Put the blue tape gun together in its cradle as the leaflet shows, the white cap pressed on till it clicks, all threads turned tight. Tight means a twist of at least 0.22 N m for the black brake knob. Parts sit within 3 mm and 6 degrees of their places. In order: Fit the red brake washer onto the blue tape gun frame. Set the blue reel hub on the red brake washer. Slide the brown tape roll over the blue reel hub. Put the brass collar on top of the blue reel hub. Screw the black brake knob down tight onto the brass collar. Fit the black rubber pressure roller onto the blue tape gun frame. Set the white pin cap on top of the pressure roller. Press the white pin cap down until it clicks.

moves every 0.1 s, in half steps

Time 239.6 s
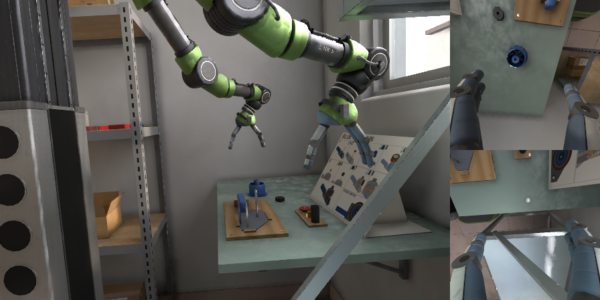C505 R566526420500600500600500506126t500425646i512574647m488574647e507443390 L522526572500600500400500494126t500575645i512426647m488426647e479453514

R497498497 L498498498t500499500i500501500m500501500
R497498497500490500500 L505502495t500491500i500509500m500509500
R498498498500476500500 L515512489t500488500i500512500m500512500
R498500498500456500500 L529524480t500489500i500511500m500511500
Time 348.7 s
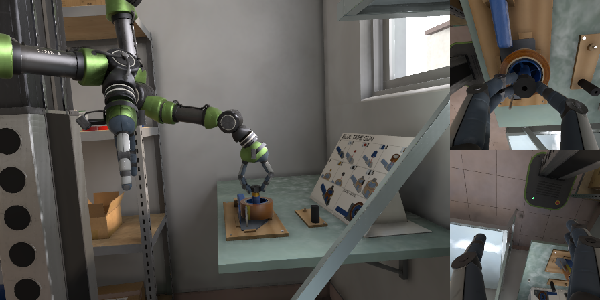C505 R448523395500600500470500595126t500425646i512574647m488574647e380453355 L522554483500600501599500488026t500523644i512480646m488479646e424472503

L500498502498494500500t500490497i500508498m500509498
L502498502498494500500t500501500i500499500m500499500
L500498500498492498500t500502500i500498500m500498500
L500498500498492498500t500502500i500497500m500497500
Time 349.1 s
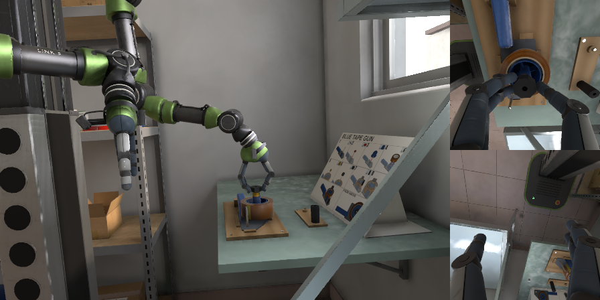C505 R448523395500600500470500595126t500425646i512574647m488574647e380453355 L522554483500600501600500491031t500526645i512479647m488476647e424472503

L500498500498486500500t500503500i500496500m500497500
L498498500498462500500t500506500i500492500m500494500
L498500500498432500500t500505501
L498500500500406500500t500502501
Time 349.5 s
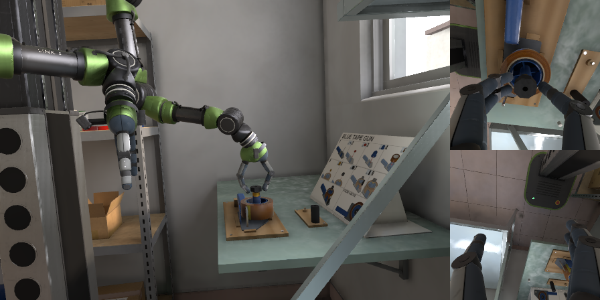C505 R448523395500600500470500595126t500425646i512574647m488574647e380453355 L522554483500600500599500517043t500531645i512472647m488471647e425472503

L500498500500388500500
L502498500500378498500
L502498502500372498500
L502498502500370498500
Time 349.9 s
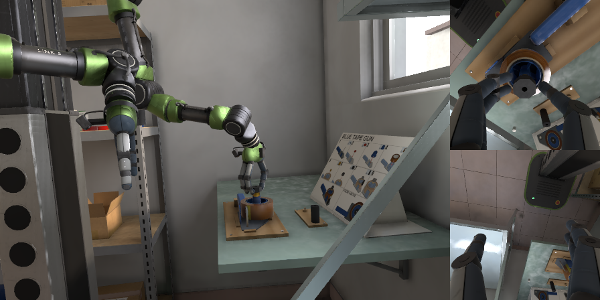C505 R448523395500600500470500595126t500425646i512574647m488574647e380453355 L522554483500600499563501578043t500531646i512470647m488470647e432471499

L500498502500370500500
L500498500502370500500
L498498500502370502500
L498498500500370502500
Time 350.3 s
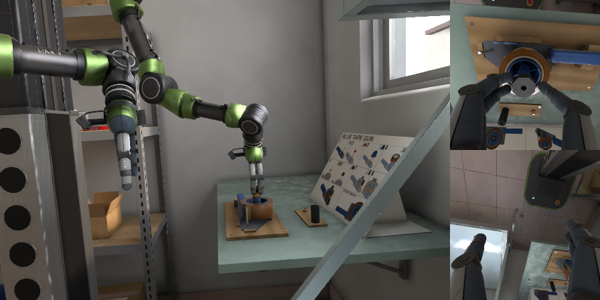C505 R448523395500600500470500595126t500425646i512574647m488574647e380453355 L522554483501600500490500599043t500531646i512470647m488470647e446468494

L498498502500370502500
L498498502500370502500
L498496502500370502500
L498496502500370502500
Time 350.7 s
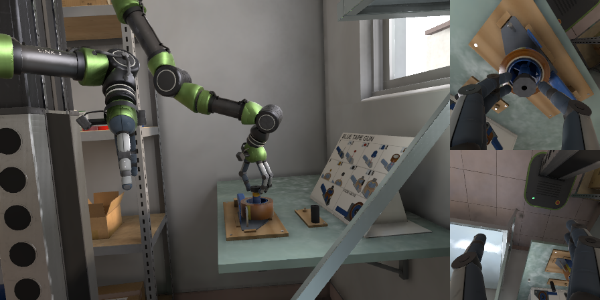C505 R449523395500600500470500595126t500425646i512574647m488574647e380453355 L522554483501600500423501563043t500531646i512470647m488470647e458463493

L498498502500372500500
L498498502500372500500
L496498501498372500500
L498498502498370502500
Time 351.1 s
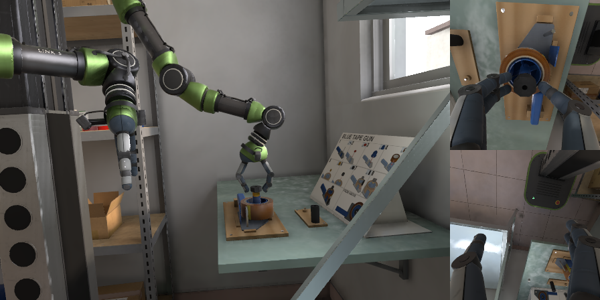C505 R449523395500600500470500595126t500425646i512574647m488574647e380453355 L522554483501600500400501491043t500531646i512470647m488470647e462462497

L498498502498370502500
L498500502498370502500
L498498500498370500500
L498498500498370500500
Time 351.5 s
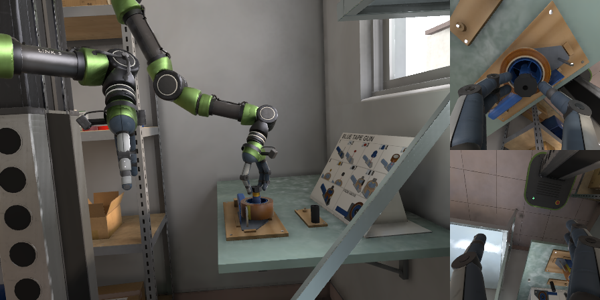C505 R449523395500600500470500595126t500425646i512574647m488574647e380453355 L522554483501600500435501424043t500531646i512470647m488470647e455465501

L498498500498370500500
L498498500498372500500
L498500500498372500500
L498500502500372500500
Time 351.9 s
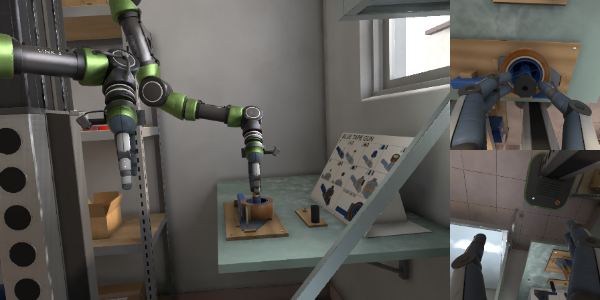C505 R448523395500600500470500595126t500425646i512574647m488574647e380453355 L522554483500600500507500400043t500531646i512470647m488470647e441470503

L498500502500370500500
L498498500498390498500
L498498498498432498500
L498498500498470498500
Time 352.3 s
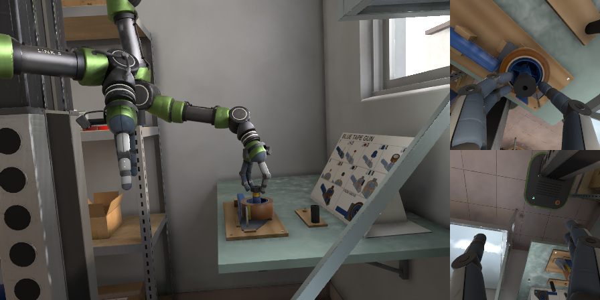C505 R448523395500600500470500595126t500425646i512574647m488574647e380453355 L522554483500600500561500420043t500531646i512470647m488470647e430472504

hold
hold
hold
L500500500500502500500t500495500i500505500m500505500
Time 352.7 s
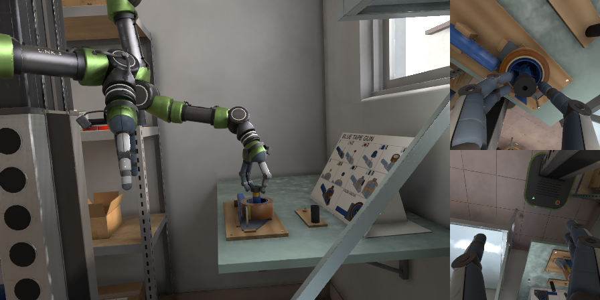C505 R449523395500600500470500595126t500425646i512574647m488574647e380453355 L522554483500600500562499421043t500530646i512470647m488470647e429472504

L498498502500504500500
L498498502500506500500t500495500i500505500m500505500
L498498502500506500500t500495500i500505500m500505500
L498500500500506500500t500499500i500505500m500505500
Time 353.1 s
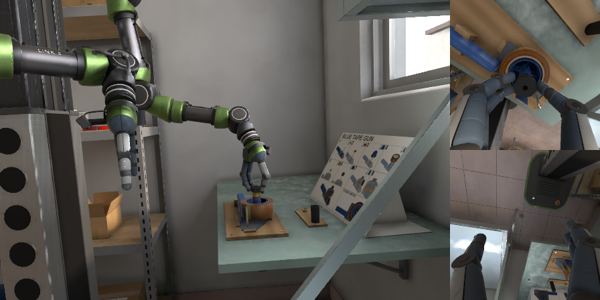C505 R448523395500600500470500595126t500425646i512574647m488574647e380453355 L522554483500600500559500420032t500526646i512477647m488477647e429472504

L498500500500514500500i500505500m500505500
L498500502502548500500i500505500m500501500
L498500502502588500500t500493498i500504499m500504499
L498500500500616500500t500482494i500511496m500512496
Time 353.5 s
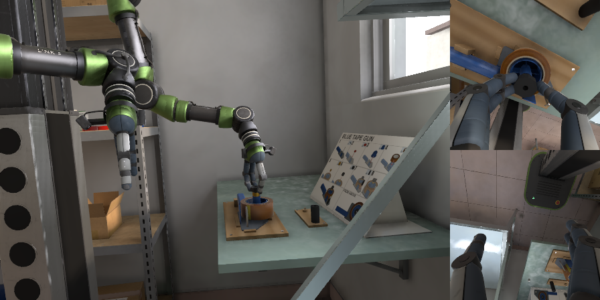C505 R448523395500600500470500595126t500425646i512574647m488574647e380453355 L522554483500600501530501405029t500526646i512480647m488479647e433471504

L498500500498628500500t500473489i500517493m500519493
L498498502498630500500t500471487i500519492m500520492
L498498502500632502500i500520492m500521492
L498498502500632502500
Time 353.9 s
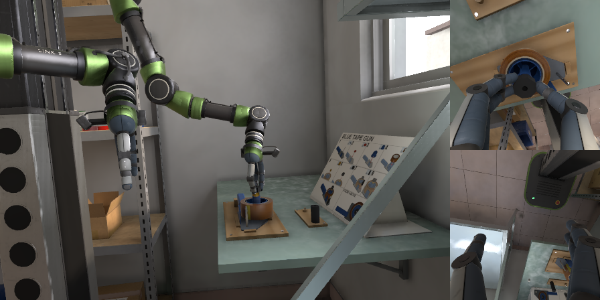C505 R449523395500600500470500595126t500425646i512574647m488574647e380453355 L522554483501600500454501411026t500524645i512481646m488479646e447468503

L497498503500632502500
L497498503500630500500
L497498503502630500500
L497498503502630500500
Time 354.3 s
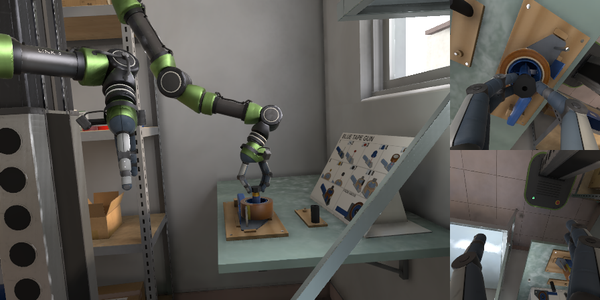C505 R449523395500600500470500595126t500425646i512574647m488574647e380453355 L522554482501600500405501469026t500524645i512481646m488479646e459463500

L497498503502630500500
L499498506502630502500
L499498506502632500500
L499498506502632500500
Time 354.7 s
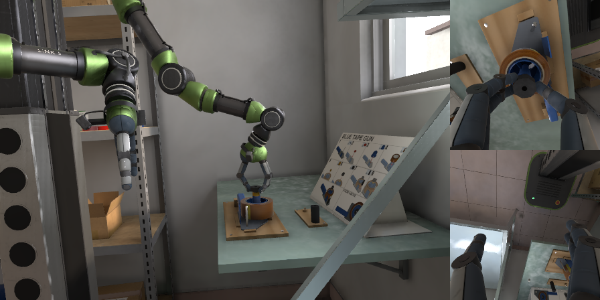C505 R448523395500600500470500595126t500425646i512574647m488574647e380453355 L522554483501600499411501545026t500523644i512480646m488479646e462462494

L499498504502632500500
L499498504502630500500
L499498504502630500500
L499498504502632498500
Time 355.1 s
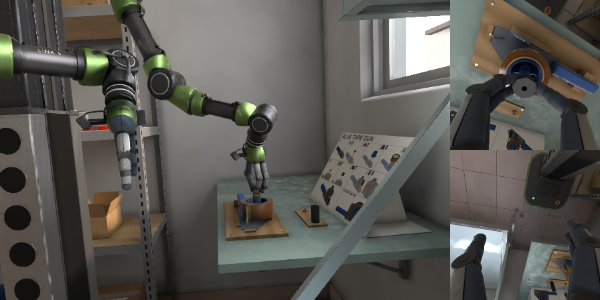C505 R448523395500600500470500595126t500425646i512574647m488574647e380453355 L522554483500600499468501595026t500523644i512480646m488479646e453465493

L499498504502632498500
L499498504502632498500
L500498502500632498500
L500498502500632498500
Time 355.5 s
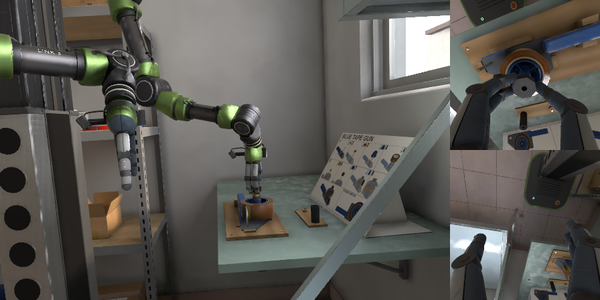C505 R448523395500600500470500595126t500425646i512574647m488574647e380453355 L522554483499600499536501593026t500523644i512480646m488479646e440470496

L500498502500624498500
L502496502501588496500
L502496502501548496500
hold
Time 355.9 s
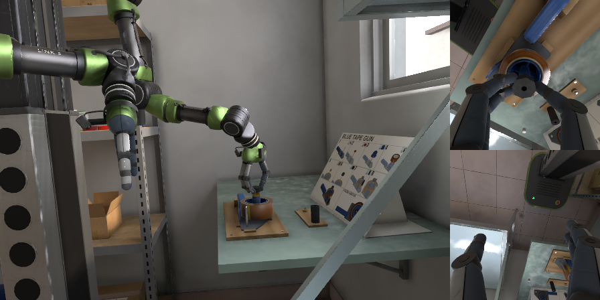C505 R448523395500600500470500595126t500425646i512574647m488574647e380453355 L522554483500600500580500560027t500523644i512480646m488479646e431472500

hold
hold
hold
L500498500498544500500
L500498500498580498500t500474489i500522491m500522491
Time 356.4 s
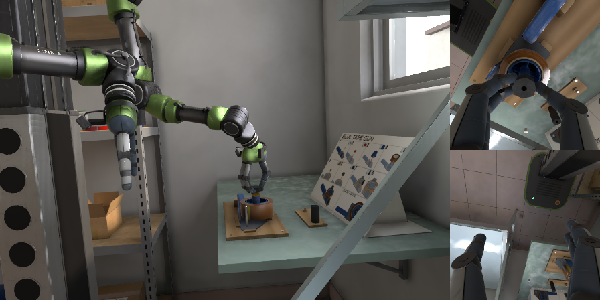C505 R448523395500600500470500595126t500425646i512574647m488574647e380453355 L522554483499600500584501554027t500523644i512480646m488479646e430472500

L502496500500576498500
L502496502501544496500
hold
L500496500498508498500
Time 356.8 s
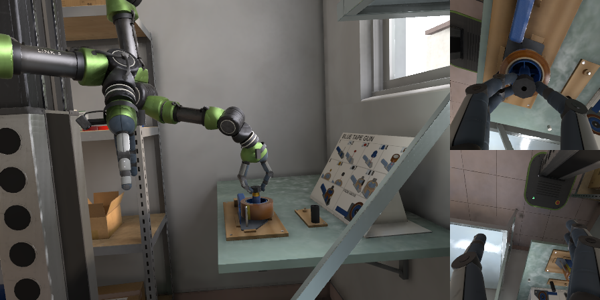C505 R448523395500600500470500595126t500425646i512574647m488574647e380453355 L522554483500600501597500525027t500523644i512480646m488479646e426472502

hold
hold
hold
Lt500486495i500511496m500511496
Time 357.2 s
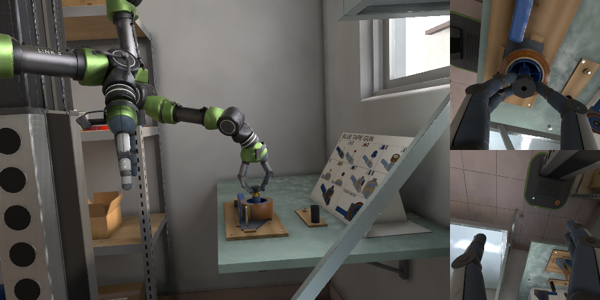C505 R448523395500600500470500595126t500425646i512574647m488574647e380453355 L522554483500600500597500525027t500523644i512479646m488479646e426472502

Lt500501500i500501500m500501500
L500494500t500502500i500499500m500499500
L500490500t500502500i500498500m500498500
L500474500t500503500i500497500m500497500
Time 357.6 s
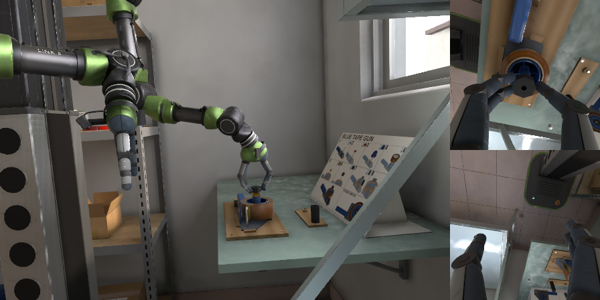C505 R448523395500600500470500595126t500425646i512574647m488574647e380453355 L522554483500600501597499523032t500526645i512477647m488477647e426472502

L505454497t500505500i500493500m500494500
L520432486m500494500
L534416475m500496500
L551408462500498502500t500501501
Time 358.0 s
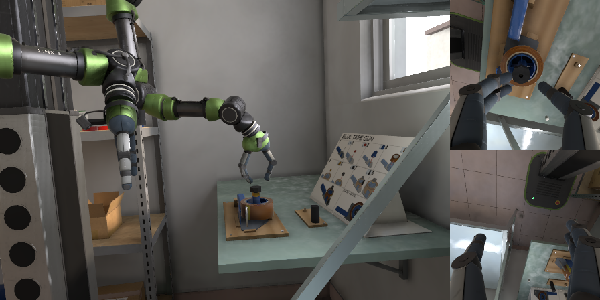C505 R448523395500600500470500595126t500425646i512574647m488574647e380453355 L525544481501600500597499523043t500531645i512471647m488470647e426472502

L561408456
L565414455500498500500
L563422457500498500500
L551438464
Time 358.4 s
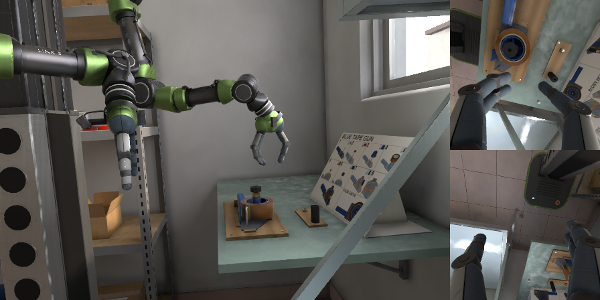C505 R449523395500600500470500595126t500425646i512574647m488574647e380453355 L536529473500600500597500524044t500531646i512470647m488470647e437471498

L539456474
L520476486
L507488495
hold
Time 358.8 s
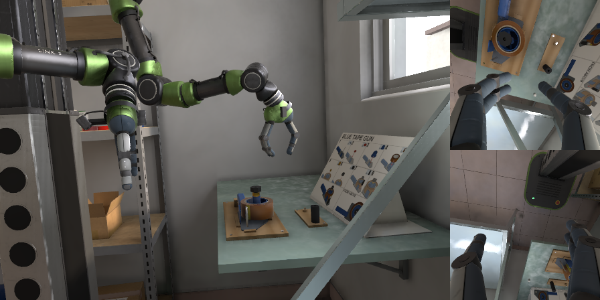C505 R449523395500600500470500595126t500425646i512574647m488574647e380453355 L541523470500600500597500525044t500531646i512470647m488470647e443469495

hold
hold
B502500500
B509500500
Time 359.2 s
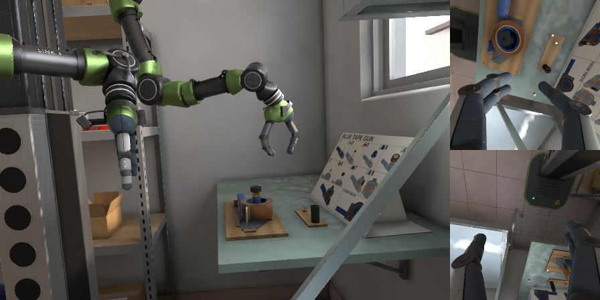C505 R449523395500600500470500595126t500425646i512574647m488574647e380453355 L541523470500600500597500524044t500531646i512470647m488470647e443469495

B522500500
B534500500
B539501500
B535501500
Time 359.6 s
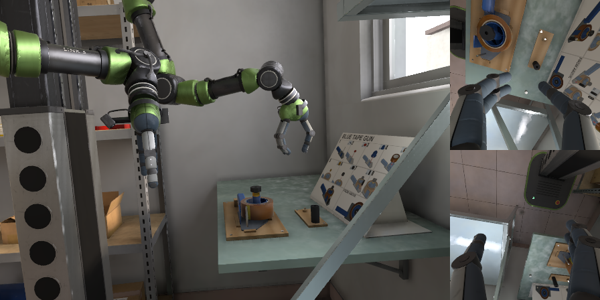C505 R463523396500600500470500595126t500425646i512574647m488574647e392453356 L556523470500600500597500524044t500531646i512470647m488470647e456469496

B524500500
hold
hold
hold
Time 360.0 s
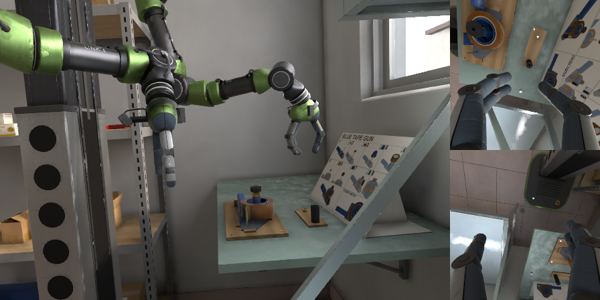C505 R467523396500600500470500595126t500425646i512574647m488574647e399452355 L560523471500600500597500524044t500531646i512470647m488470647e461469497

hold
hold
hold
hold
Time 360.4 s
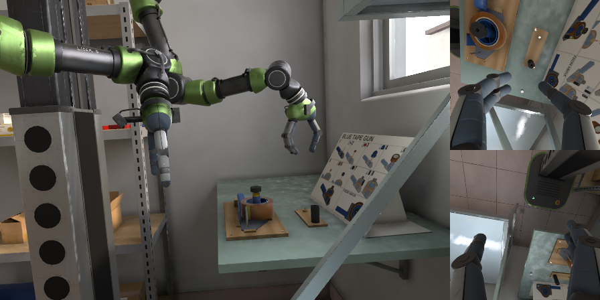C505 R467523396500600500470500595126t500425646i512574647m488574647e398453356 L559523471500600500597500524044t500531646i512470647m488470647e461469496

hold
hold
hold
hold
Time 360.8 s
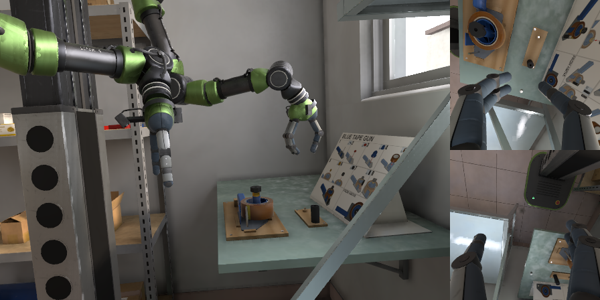C505 R467523396500600500470500595126t500425646i512574647m488574647e399453356 L559523471500600500597500524044t500531646i512470647m488470647e461469496

hold
hold
R502506502 L502506502
R500516502e500516500 L500516502e500518500
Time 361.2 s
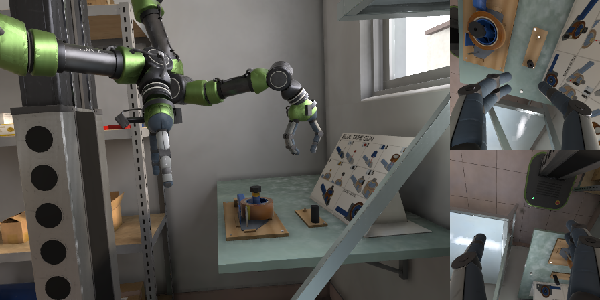C505 R467524396500600500470500595126t500425646i512574647m488574647e398453356 L560523471500600500597500524044t500531646i512470647m488470647e461469496

R498532502e500534500 L498530502e500534500
R496546501e500548500 L496546501e500548500
R496558499e500552500 L496558501e500552500
R498560500e500552500 L498562502e500552500
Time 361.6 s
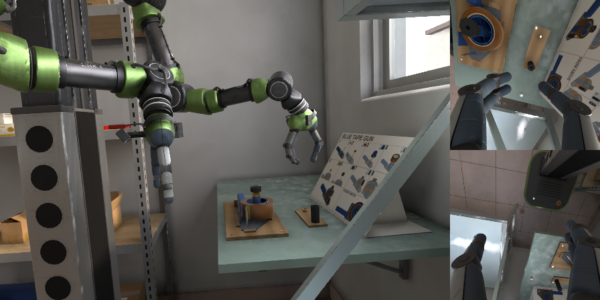C505 R467532396500600500470500595126t500425646i512574647m488574647e399460356 L559532471500600500597500524044t500531646i512470647m488470647e461476496

R498556502e500552500 L498556502e500552500
R498552502e500552500 L500550502e500552500
R498552502e500552500 L498552502e500552500
R498552502e500552500 L498552500e500552500
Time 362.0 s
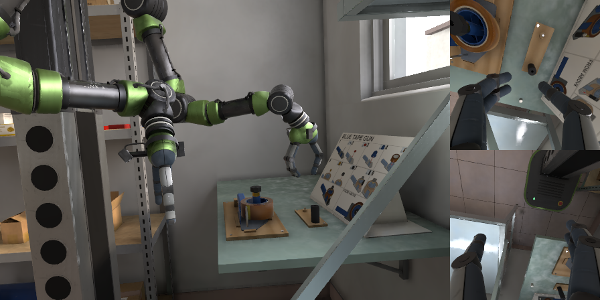C505 R467542396500600500470500595126t500425646i512574647m488574647e399469356 L560542471500600500597500524044t500531646i512470647m488470647e461485496

R498550502e500552500 L498550500e500552500
R498550502e500552500 L498548500e500552500
R498550500e500552500 L498548502e500552500
R498550500e500552500 L498550502e500552500
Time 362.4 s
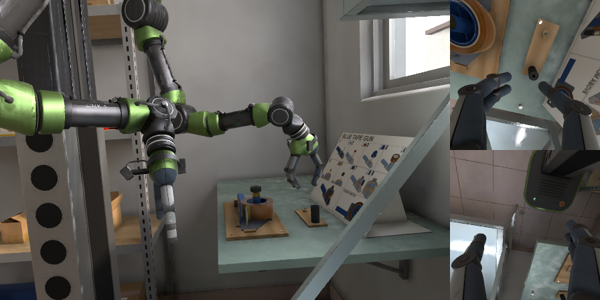C505 R467551396500600500470500595126t500425646i512574647m488574647e399478356 L560550471500600500597500524044t500531646i512470647m488470647e461494496

R498546502e498552500 L498546502e500552500
R498536502e498550498 L498536502e500552500
R498522502 L498520502e500536500
hold
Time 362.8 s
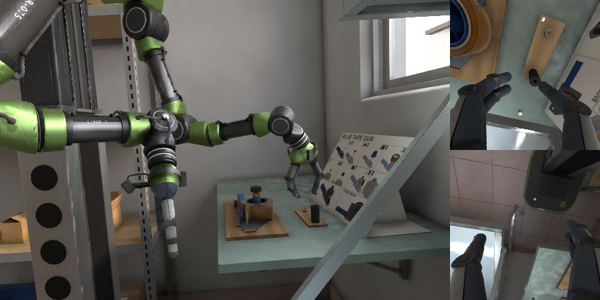C505 R467557396500600500470500595126t500425646i512574647m488574647e398486356 L560556471500600500597500525044t500531646i512470647m488470647e461502496

hold
hold
L513512497500496500500
L528522494500490500500
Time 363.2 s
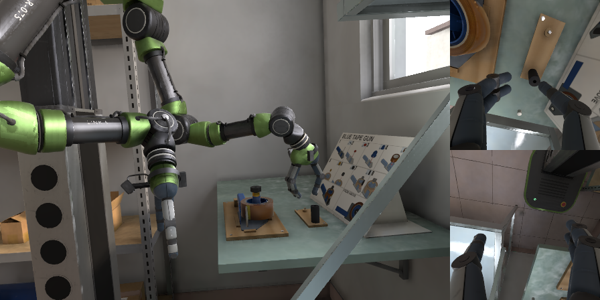C505 R467557396500600500470500595126t500425646i512574647m488574647e398487356 L561557470500600500597500526044t500531646i512470647m488470647e462503496

L537526492500488500500
L534524493500490500500
L522514495
hold
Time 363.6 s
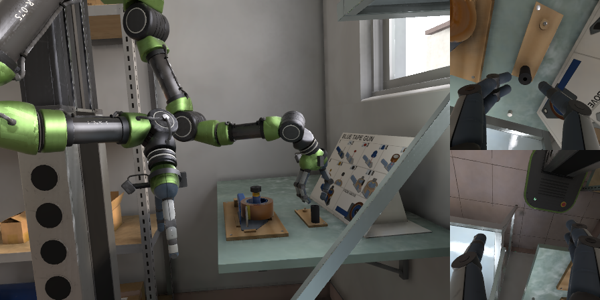C505 R467557396500600500470500595126t500425646i512574647m488574647e398487356 L566561469500600500595500531044t500531646i512470647m488470647e468500494

L500500500
hold
hold
hold
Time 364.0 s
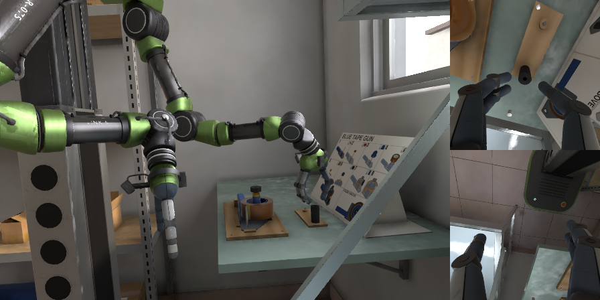C505 R467557396500600500470500595126t500425646i512574647m488574647e398486356 L566561469500600500595500531044t500531646i512470647m488470647e469500493

L498518502498498500500
L498536502
L498548502
L498544502
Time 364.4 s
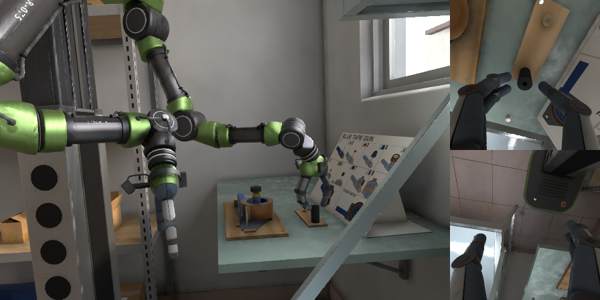C505 R467557396500600500470500595126t500425646i512574647m488574647e398487356 L566567469500600500595500532044t500531646i512470647m488470647e469500493

L498528502
L498514502
hold
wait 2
Lt500494500i500505500m500505500
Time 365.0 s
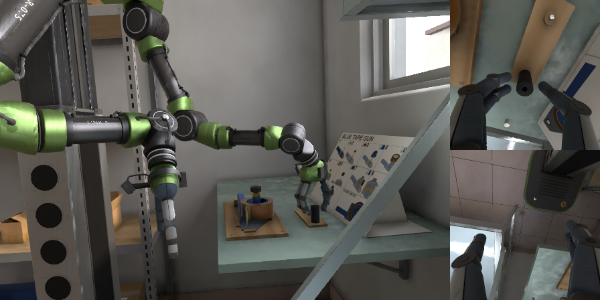C505 R467557396500600500470500595126t500425646i512574647m488574647e398487356 L566570469500600500595500532044t500531646i512470647m488470647e470500493

hold
Lt500494500i500505500m500505500
Lt500494500i500505500m500505500
Lt500494500i500505500m500505500
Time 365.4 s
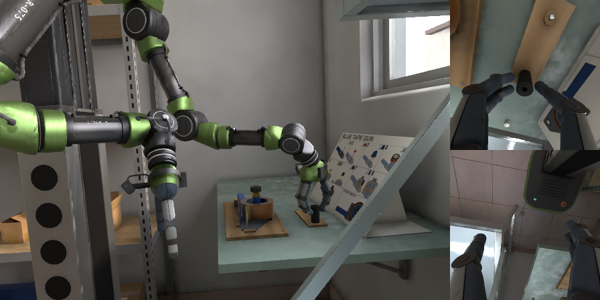C505 R467557396500600500470500595126t500425646i512574647m488574647e398487356 L566570469500600500595500532031t500524646i512475647m488476647e470500493

Lt500494500i500505500m500505500
Lt500494500i500505500m500505500
Lt500494500i500505500m500505500
Lt500494500i500505500m500505500
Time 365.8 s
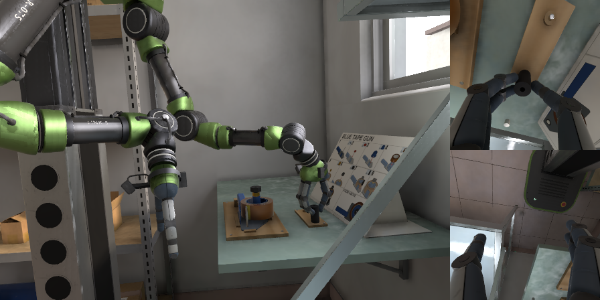C505 R467557396500600500470500595126t500425646i512574647m488574647e398487356 L566570469500600500595500532019t500517646i512481647m488481647e470500493

Lt500499500i500502500m500502500
Lt500496498i500503499m500503499
Lt500492496i500505498m500505498
Lt500490495i500507497m500507497
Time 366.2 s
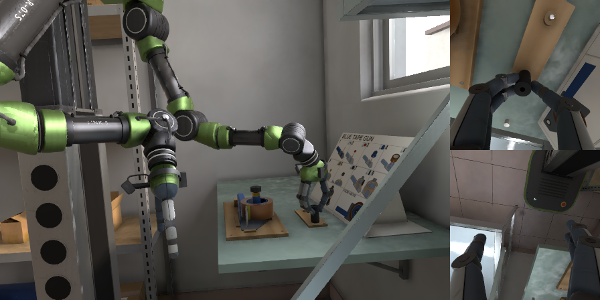C505 R467557396500600500470500595126t500425646i512574647m488574647e398487356 L566570469500600500595500532017t500516646i512482647m488482647e470500493

Lt500491496
L498488502t500492497
L498470502
L486452499
